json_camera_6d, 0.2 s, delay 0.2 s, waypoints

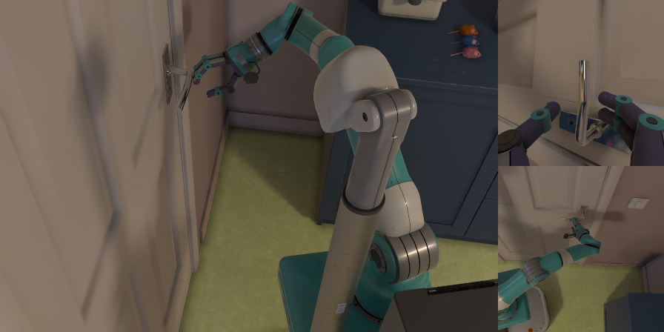R -95 -175 1354, -82 52 22, -51 -52 -68, 38, tips 0 -28 122, 10 24 122, -10 24 122. Camera 1984, 3 -63 -77
{"arm": {"position": [-0.095, -0.175, 1.354], "rotation": [0.239, 0.678, -0.696, -0.514, -0.519, -0.682], "gripper": 0.038, "thumb": [0.000, -0.028, 0.122], "index": [0.010, 0.024, 0.122], "middle": [-0.010, 0.024, 0.122]}}

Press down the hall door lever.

{"arm": {"position": [-0.100, -0.175, 1.355], "rotation": [0.235, 0.678, -0.696, -0.505, -0.527, -0.684], "gripper": 0.045, "thumb": [0.000, -0.030, 0.122], "index": [0.010, 0.029, 0.123], "middle": [-0.010, 0.029, 0.123]}}
